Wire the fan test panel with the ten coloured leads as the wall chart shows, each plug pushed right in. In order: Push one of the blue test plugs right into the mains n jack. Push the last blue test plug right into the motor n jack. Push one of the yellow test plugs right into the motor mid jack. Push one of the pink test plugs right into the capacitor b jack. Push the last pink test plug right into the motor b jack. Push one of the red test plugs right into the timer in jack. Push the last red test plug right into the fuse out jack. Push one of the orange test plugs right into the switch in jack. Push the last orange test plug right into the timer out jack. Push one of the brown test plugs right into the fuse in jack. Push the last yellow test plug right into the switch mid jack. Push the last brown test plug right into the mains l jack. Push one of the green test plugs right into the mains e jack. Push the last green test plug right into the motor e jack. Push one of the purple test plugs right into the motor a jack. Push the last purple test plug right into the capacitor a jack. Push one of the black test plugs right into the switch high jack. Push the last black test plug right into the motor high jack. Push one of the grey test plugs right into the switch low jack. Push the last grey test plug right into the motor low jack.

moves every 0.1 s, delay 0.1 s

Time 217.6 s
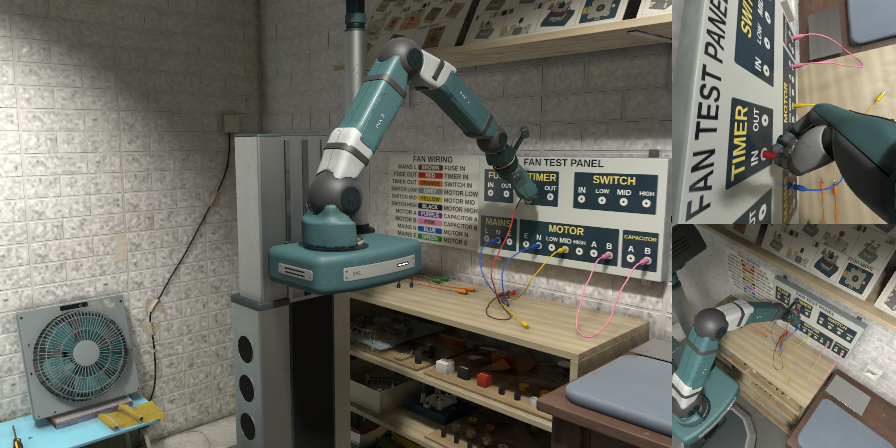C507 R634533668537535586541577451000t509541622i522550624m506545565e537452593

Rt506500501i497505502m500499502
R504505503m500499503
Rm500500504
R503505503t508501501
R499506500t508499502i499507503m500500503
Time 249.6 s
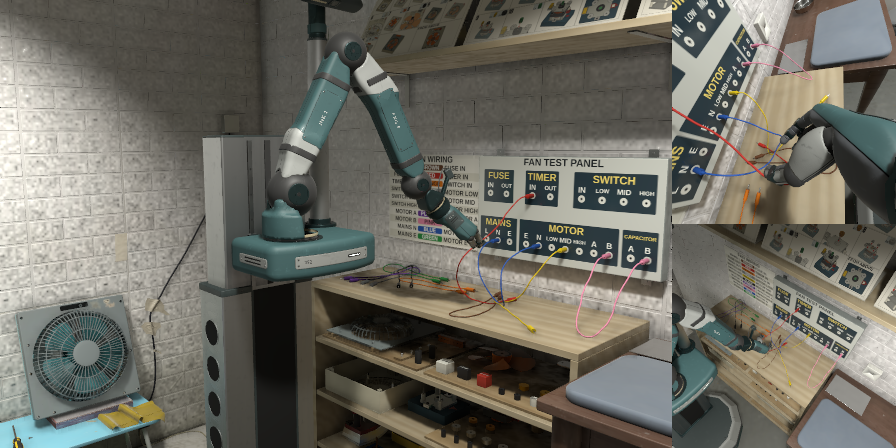C507 R590560645540549577557552437025t515519624i515575626m506543574e507446608

hold
hold
hold
hold
R502505508500499500500
R504510517501497500500
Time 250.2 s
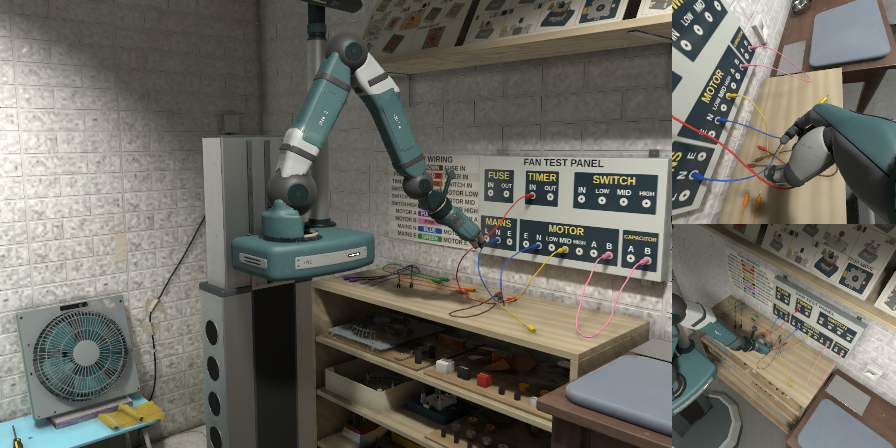C507 R591560645541549577557553437025t515519624i515575626m506543574e507446608

R506513522501497500500
R507514524501497500500
R507514526502497501500
R506514525501497501500
R505512522501497500500
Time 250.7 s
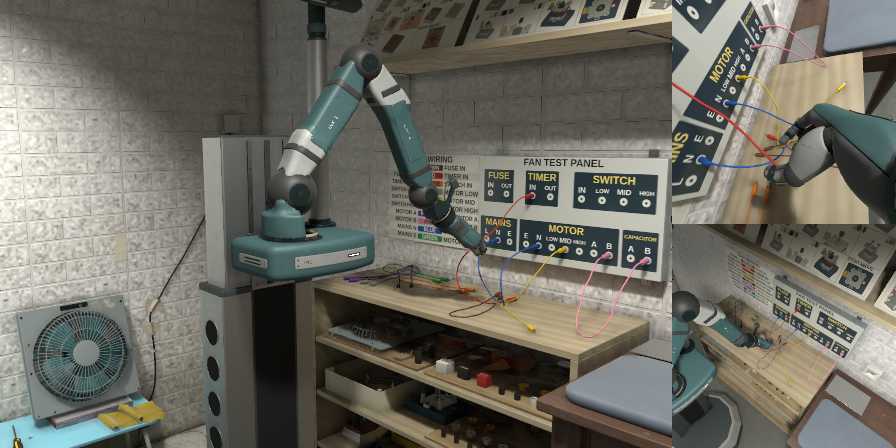C507 R594568658536548580560555441025t515519624i515575626m506543574e516452614

R504509517501498500500
R502505509
hold
hold
Rt500505500i500494500
hold
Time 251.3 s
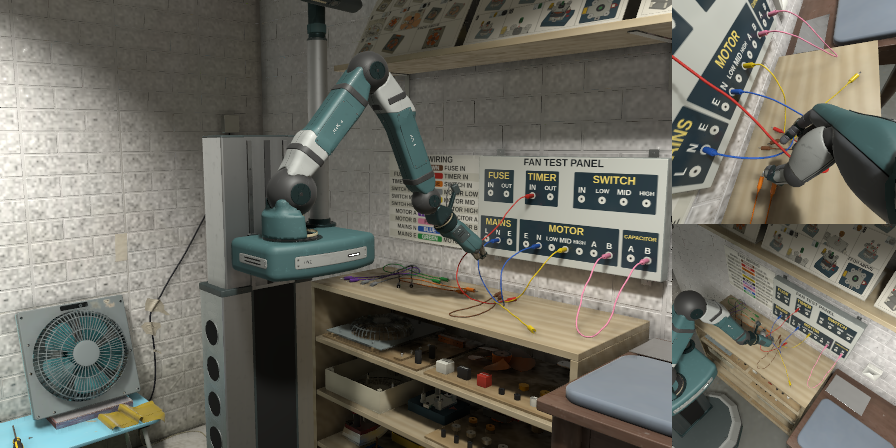C507 R596571664533547582561555443025t515519624i515575626m506543574e520455618

R500500500i500493500
Rt500504500i500493500
Rt500504500i500493500
Rt500504500i500493500
Rt500504500i501493500
